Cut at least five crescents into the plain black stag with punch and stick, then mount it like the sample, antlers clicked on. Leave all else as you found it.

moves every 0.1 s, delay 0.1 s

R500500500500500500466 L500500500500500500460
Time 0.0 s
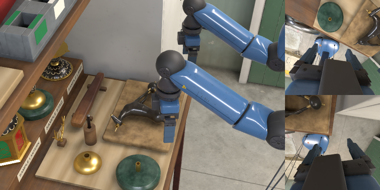C543 R543745557500600500494500600094e610710521 L519730463500600500494500600094e587694428

R495500497500497500500 L497500501501502504460
R487499494500492500500 L492502504504506509460
R482499492500488500500 L490503505505509513500
R480499491500487500500 L489503505505509514460
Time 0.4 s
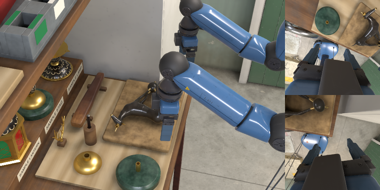C543 R540745556500600500486500599088e609709521 L516731464491600504500496600075e589696427

R481499490500488500500 L489502505505509514462
R481499491500488501500 L489503505506509514500
R481500491500488501500 L489503506506509514500
R481499491500487500500 L489503506505509514500
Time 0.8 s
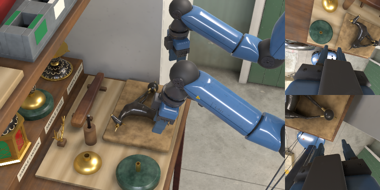C543 R531745552500600500467500594060e603708522 L511733467472595515516489598030e595700424

R481499491500487500500 L490503506505509514500
R480500491500488500500 L491503506506508514500
R481501491500488500500 L491503506506508514500
R481500491500488500500 L491503506505509514500
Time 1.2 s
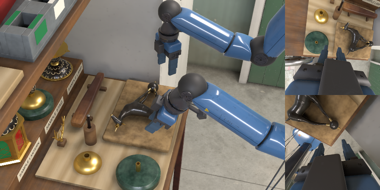C543 R522745548500600500449500586060e596705522 L507734470455585527531486594030e602704420

R481500491500488500500 L491503505505509514500
R481501491500488501500 L491503505506509514500
R481502492500488501500 L491503506506509514500
R481504491499488500500 L492503506505509514500
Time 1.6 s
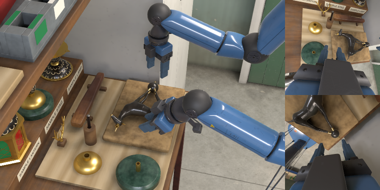C543 R514745544500600500434500575060e590703522 L503735472443571541547487587030e607707416

R481504492500488500500 L493503506505509514500
R482504492500487500500 L492502506506509514500
R482504491500487500500 L492502506506509514500
R481503491500488501500 L493502505505509514500
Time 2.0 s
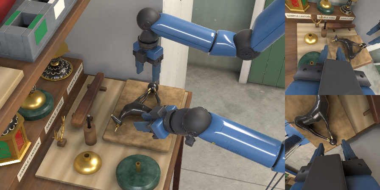C543 R505747540501600500421501561060e583699522 L499737475437554555561491579030e611708414

R481502491500488501500 L494502505505509514500
R481501491500488500500 L494502506505509514500
R486501494500491500500 L494501504504506511500
R494500497
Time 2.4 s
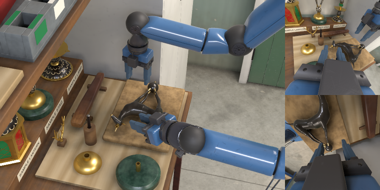C543 R497748537500600500411500546060e576695521 L496738477435536567571499570030e610708412

hold
hold
hold
hold
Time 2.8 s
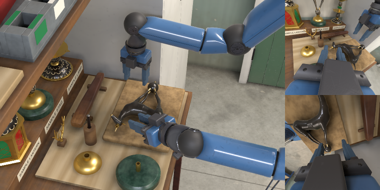C543 R496748536500600500410500544060e574694521 L496738478435534568572500569030e609708412

B501499501
B504492505
B510480513
B516468522
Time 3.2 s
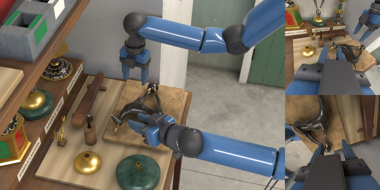C543 R495748536500600501410500543060e574694522 L495737477434534567571500570030e609708413

B522458528
B526451532
B528447535
B527448535
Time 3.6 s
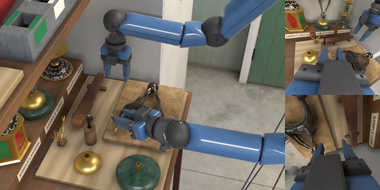C543 R476748541500600500406500535060e558694532 L482738482428534561565500576030e602708426

B525453532
B521462527
B515472521
B509483513
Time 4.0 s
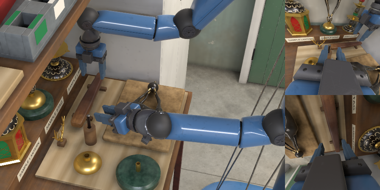C543 R456749543500600500403500526060e538694543 L467738486423535554557500582030e593708442

hold
hold
R503516497 L499513499 B500500500
R501536496 L493529502
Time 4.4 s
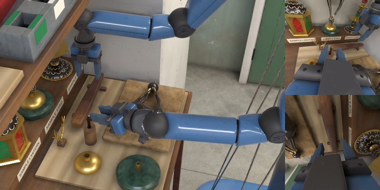C543 R454749542500600500403500525060e534694544 L466738485422534553556500583030e591708445

R498545498 L486535507
R496543500500499500500 L482533510500500500500
R497533501 L483521511
R500521500500500501500 L486508509
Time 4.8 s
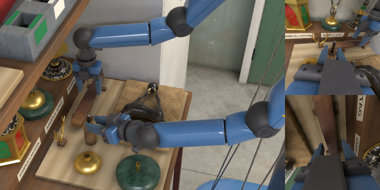C543 R454768541501600500403501524060e532692544 L460753488422534553556500583030e581704447

R502513499 L490502507
R502510499 L493501505
R501506500 L495500503
hold
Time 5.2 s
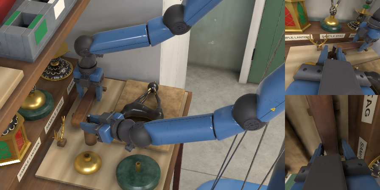C543 R454774541500600500403499524060e530691544 L455754491422534553556500583030e572700449

L499500501
R500500500500500500460 L500500501500500500470
R501500500500500500460
R501499500500500500460
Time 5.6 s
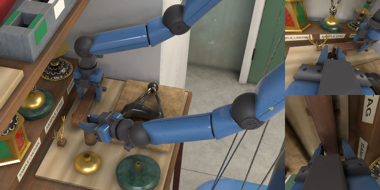C543 R453775542500600500403500524060e530691544 L454754492422534553556500583030e571699449

hold
R500499500500500500460
R500500500500500500490
R499500499500500500490
R500500499500500500490
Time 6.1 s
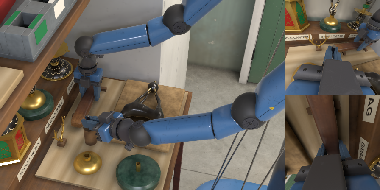C543 R454775542500600500403500524042e530691544 L455754492422534553556500583009e571699449

hold
hold
hold
hold
R500486500 L499487498
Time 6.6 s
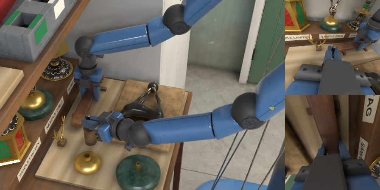C543 R454775542499600500403499524042e530691544 L455754492422534553556500583009e571699449

R500472500500500501500 L499475498
R504468500502501506500 L500471498
R510470500504502511500 L500471498
R513470501505503515500 L501471499
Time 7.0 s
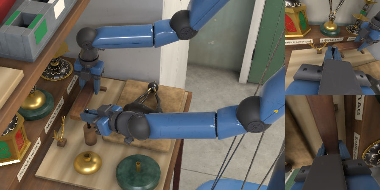C543 R455764542494600503403493525042e536695544 L455745492422534553556500583009e576701449

R514470501506503516500 L501471499
R515470501506503516500 L506472503500501500500
R515470501506503517500 L513475507500502500500
R517471501506503517500 L519478510500502500500
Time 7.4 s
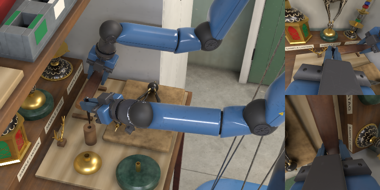C543 R461751542470595513409468528042e555706543 L456733492423534553557500582009e579703448

R519471500505503517500 L524479513500503500500
R521472498505503517500 L528483515501503501500
R522473497506503517500 L530489516501503501500
R523475496506504517500 L530495515500503500500
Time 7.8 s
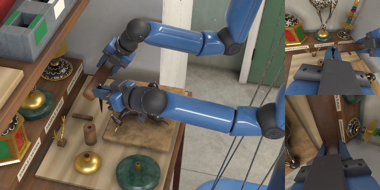C543 R470739542448582523422443528042e574711543 L467725498425534557560500580009e588707448

R524477494506504517500 L531499515500503500500
R524478493506503517500 L531502515500503500500
R525479493506503516500 L531504515500504500500
R527481492506503516500 L532505513500504501500
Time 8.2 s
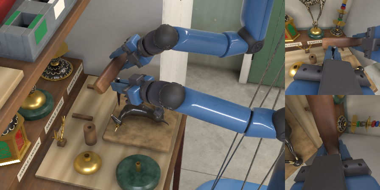C543 R481729539430564533442423525042e592712547 L481725505427534560564500577009e599710447

R528482492506503517500 L532507513501503501500
R528482493506503517500 L531509513501503500500
R529483493506503516500 L531510512500503500500
R529483494506503516500 L530513512500503500500
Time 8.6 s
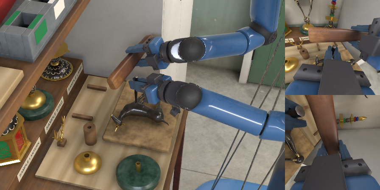C543 R493721536419541542464409519042e604710556 L495728510430533563567500574009e609712445

R529483496506503517500 L527516511500503500500
R530484500505503517500 L518512507
R531484503506504517500 L507505503500501500500
R531485508506504517500
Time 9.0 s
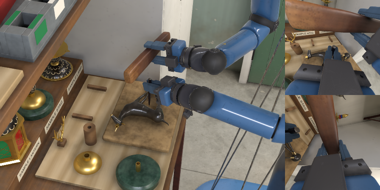C543 R507714534413515548489401512042e607707568 L505734514432533565569500572009e617712442

R530485513506504517500 L500499500
R527486518506504517500
R525486522506504516500
R517490518504503511500
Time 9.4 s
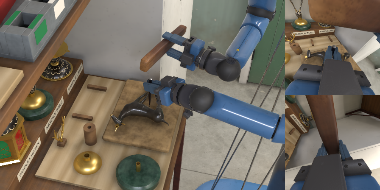C543 R519707540415488552516401503042e606704578 L505734514432533566570500572009e617712442

R507496508502502505500
hold
hold
hold
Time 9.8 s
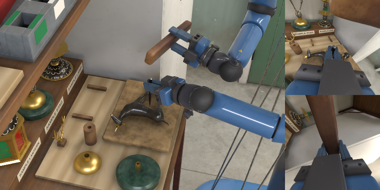C543 R522705543418480553523403499042e607702582 L505734514432533566570500572009e617712442

L500500500
L500501500
L500503501
L501505501
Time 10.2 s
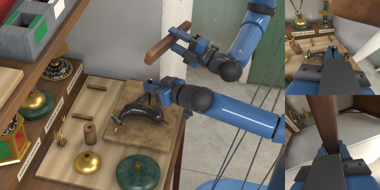C543 R522705543418481553522403499042e607702582 L505734514432533566570500572009e617712442

L501505500
L500504499
L500503500
L500502500
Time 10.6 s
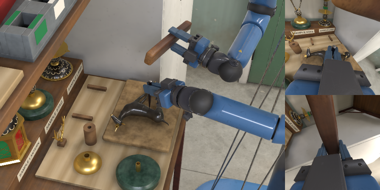C543 R522705543418481553522403499042e607702582 L505736514432533566570500572009e617712442

L501502500
L501502500
L501503500
L500502500
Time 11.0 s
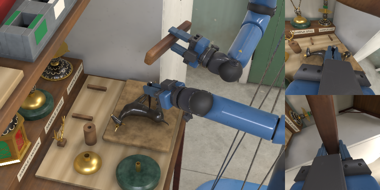C543 R522705543418481553522403499042e607702582 L505738514432533566570500572009e617712442

L500502500
L500503500
hold
hold
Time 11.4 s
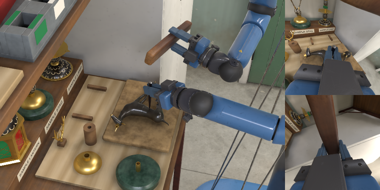C543 R523705543418481553523403499042e607702582 L505738514432533566570500572009e617712442

R501501500
R501511500500500497500 L499503501
R498559500500500479500 L499503501500500500500
R497591500500501468500
R499515500500500494500
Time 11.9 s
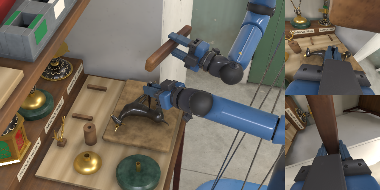C543 R523717543416492553509400499042e606703582 L505738514432533566570500572009e617712442

R501427500500499524500 L500502501
R498429503502500523490 L498498503
R495472506501501509490 L496495504
R496494505501500502490 L495498504
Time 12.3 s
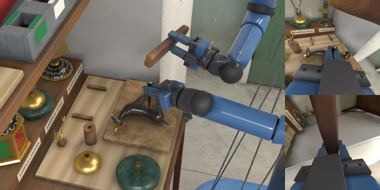C543 R522707544417482554521402500039e607702582 L504738515432533566570500572009e616712442

L496505503
L498505502
R500508499499500497500
R497557499500500480500
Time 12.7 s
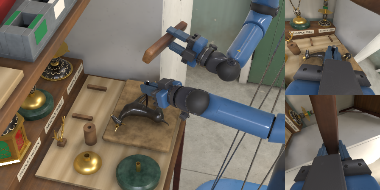C543 R521706545418481553522403499039e609702581 L503738516432533566570500572009e614712443

R496590500500500468500
R499516501500500494500
R501428500500500523490 L500502501
R498428501502500522490 L498498502
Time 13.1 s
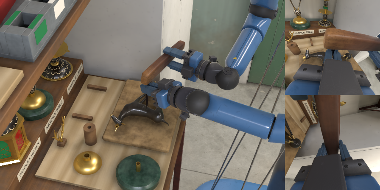C543 R520724545416498554503400501039e608703580 L503738516432533566570500572009e614712443

R494471504502500509490 L496495502
R495493504501500502490 L495498502
L496504502
L498504502
